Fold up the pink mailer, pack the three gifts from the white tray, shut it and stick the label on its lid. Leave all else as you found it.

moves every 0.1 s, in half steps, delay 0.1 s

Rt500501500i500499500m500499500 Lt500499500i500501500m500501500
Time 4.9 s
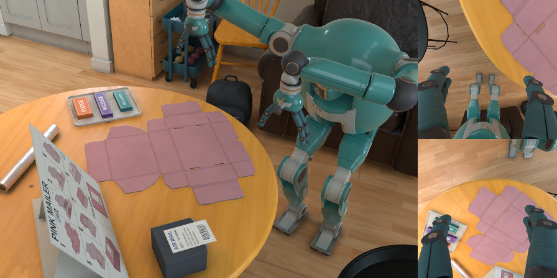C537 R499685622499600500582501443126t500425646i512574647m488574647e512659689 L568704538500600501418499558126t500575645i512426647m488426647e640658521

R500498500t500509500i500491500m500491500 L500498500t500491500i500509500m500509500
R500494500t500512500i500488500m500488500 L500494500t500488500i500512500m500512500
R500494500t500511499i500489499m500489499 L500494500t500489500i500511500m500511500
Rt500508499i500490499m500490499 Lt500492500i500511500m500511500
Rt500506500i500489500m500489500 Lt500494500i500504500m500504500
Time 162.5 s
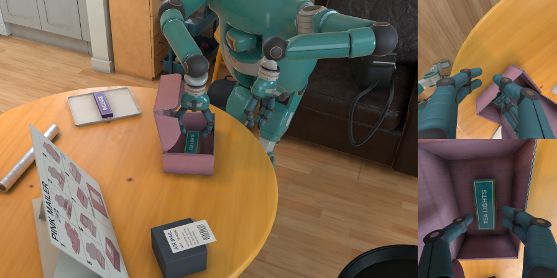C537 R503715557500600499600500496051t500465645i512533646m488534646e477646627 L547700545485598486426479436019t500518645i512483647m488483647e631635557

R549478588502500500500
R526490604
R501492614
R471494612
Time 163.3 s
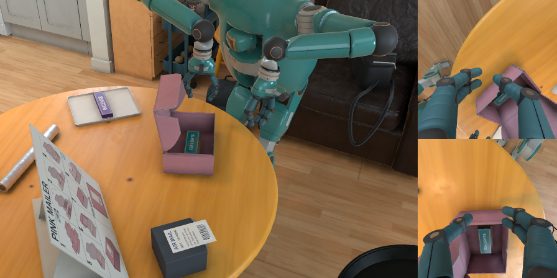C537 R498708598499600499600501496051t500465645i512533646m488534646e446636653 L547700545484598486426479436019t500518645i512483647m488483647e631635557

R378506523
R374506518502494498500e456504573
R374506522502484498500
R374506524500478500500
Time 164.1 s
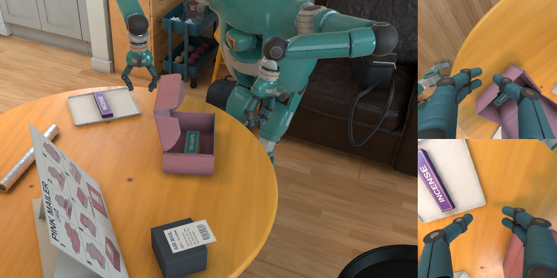C537 R444711609500600500598500518051t500465645i512533646m488534646e430640683 L547700545484598486426479436019t500518645i512483647m488483647e631635557

R392516526500478500500e492508525
R402534523502480500500
R414558518500482502500
R437560513500486502500
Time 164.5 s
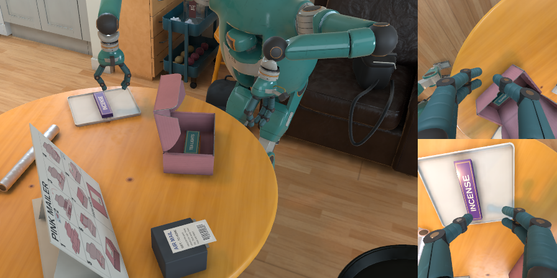C537 R421717615501600500594499533051t500465645i512533646m488534646e428644687 L547700545485598486426479436019t500518645i512483647m488483647e631635557

R467538508500492502500
R490514503
R498504500
hold
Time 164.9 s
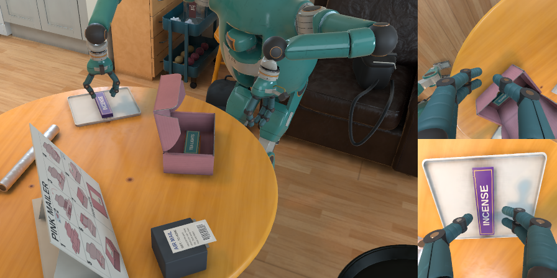C537 R414724616500600500592500538051t500465645i512533646m488534646e428647687 L547700545485598486426479436019t500518645i512483647m488483647e631635557

hold
hold
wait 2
R498518500500502500500
R496536502t500504500i500497500m500497500
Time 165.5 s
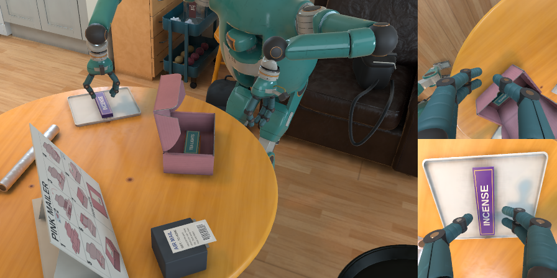C537 R414725616500600500593500537051t500465645i512533646m488534646e428648686 L547700545485598486426479436019t500518645i512483647m488483647e631635557

R496540502500502500500t500502500i500499500m500498500
R498534500t500506500i500496500m500496500
R502526500t500499500i500500501m500500501
R502520500t500499500m500501500
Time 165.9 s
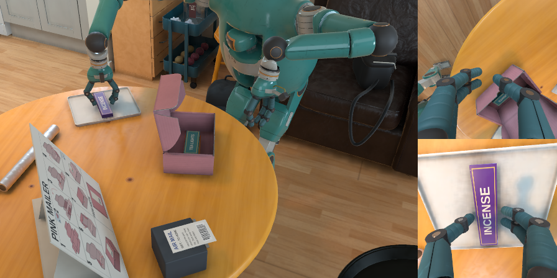C537 R414733616500600500593500537045t500469645i512531646m488531647e428651685 L547700545485598486426479436019t500518645i512483647m488483647e631635557

R500510500i500501500m500501500
hold
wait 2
Rt500504500i500496500m500496500
Rt500512500i500488500m500488500
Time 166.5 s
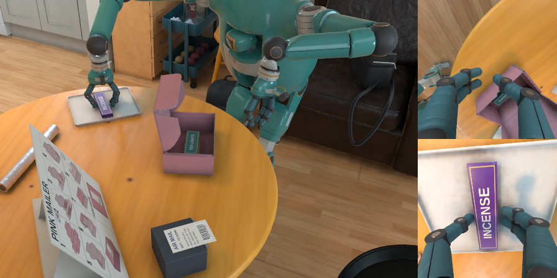C537 R414734616500600500593500537046t500468645i512531647m488531647e428652685 L547700545485598486426479436019t500518645i512483647m488483647e631635557

Ri500488500m500488500
Rt500502499i500498499m500498499
R500502500t500507497i500496498m500495498
Rt500514495i500491497m500490497
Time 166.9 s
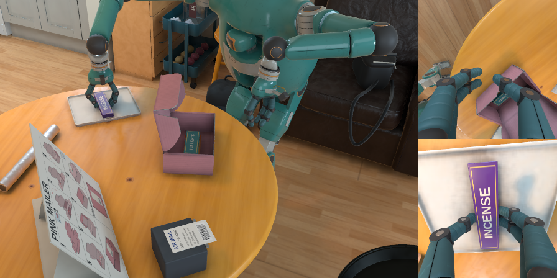C537 R414734616500600500593500537036t500473645i512526646m488526647e428652685 L547700545485598486426479436019t500518645i512483647m488483647e631635557

Rt500516495i500489497m500488497
Rt500516495i500487497m500487497
Rm500486496
hold
Rt500516495
R500498500
R500484500
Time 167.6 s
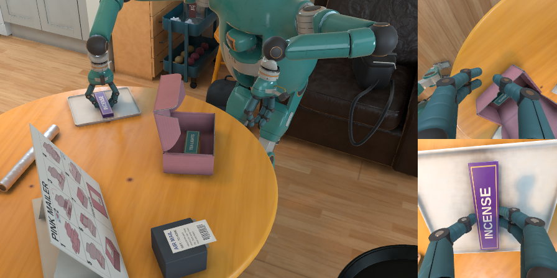C537 R414734616500600500593500537034t500474645i512525646m488526646e428652685 L547700545485598486426479436019t500518645i512483647m488483647e631635557

R502466500
R520444498500506500500
R546428496500512500500
R581426496500516500500
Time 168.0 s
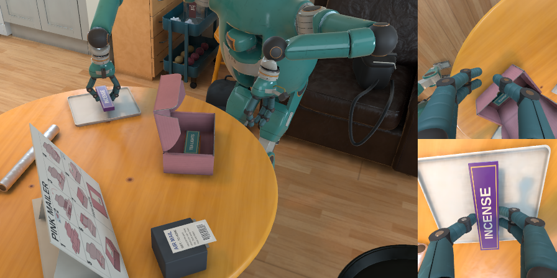C537 R419723616499600500595501532034t500474645i512525646m488526646e428646687 L547700545485598486426479436019t500518645i512483647m488483647e631635557

R611436496500518498500e506456504
R621454497500522498500
R625472497500524498500
R629484496502524498500
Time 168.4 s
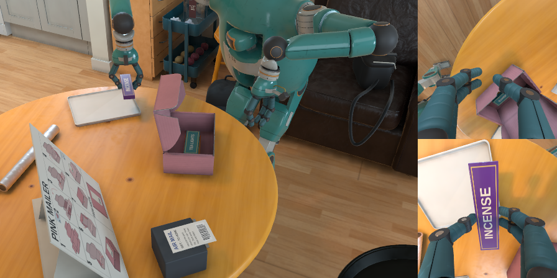C537 R444712615500600499599501517034t500474645i512525646m488526646e429639687 L547700545485598486426479436019t500518645i512483647m488483647e630635557

R631486496502524498500
R633488494500524500500e518480445
R633490492500522500500
R633490490500516498500
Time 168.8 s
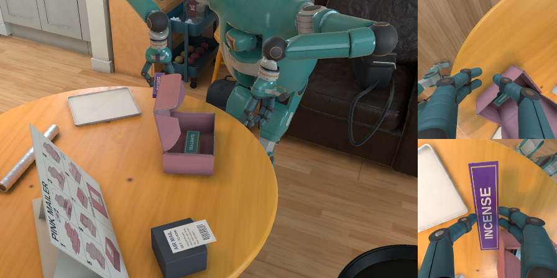C537 R473710614499600500600501500034t500474645i512525646m488526646e434635674 L547700545485598486426479436019t500518645i512483647m488483647e630635557

R631492486500508498500
R624496473
R614498457e566494403
R600500427
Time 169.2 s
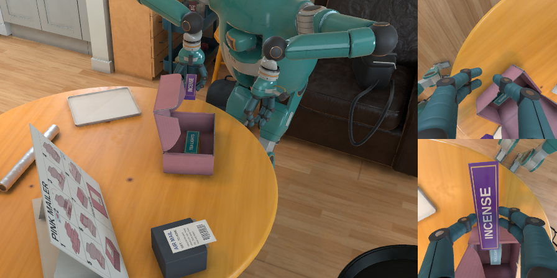C537 R501709608499600500600501496034t500474645i512525646m488526646e445634654 L547700545485598486426479436019t500518645i512483647m488483647e630635557

R584502402
R557504386
R531506378498500500500
R497506375
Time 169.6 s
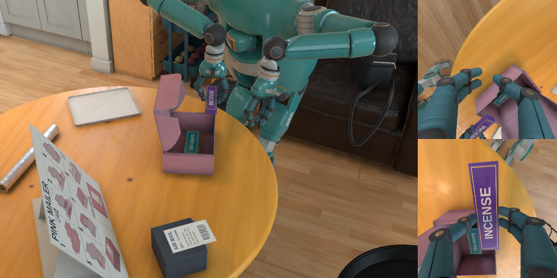C537 R515709584500600501600500496034t500474645i512525646m488526646e463638636 L547700545485598486426479436019t500518645i512483647m488483647e630635557

R467506377
R447508386
R439508403
R455506438
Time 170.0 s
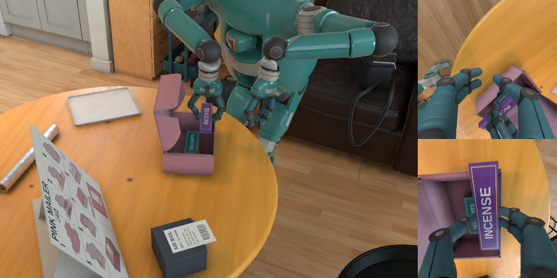C537 R506711560501600501600499496034t500474645i512525646m488526646e476645627 L547700545485598486426479436019t500518645i512483647m488483647e630635557

R474502472
R487500491
R492500497498500502500
hold
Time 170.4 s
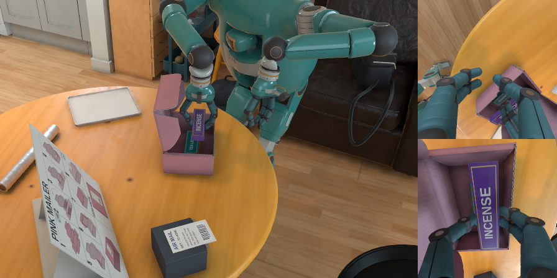C537 R503711557500600500600500496034t500474645i512525646m488526646e479647626 L547700545485598486426479436019t500518645i512483647m488483647e631635557

hold
R500500500
hold
R496506500
R482536495
R471568492
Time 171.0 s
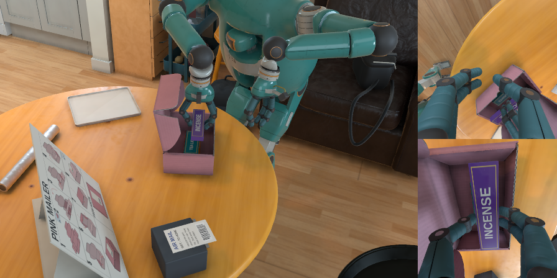C537 R502713556500600500600500496034t500474645i512525646m488526646e478649626 L547700545485598486426479436019t500518645i512483647m488483647e631635557

R478568494
R492550497
R500530500
R502516500
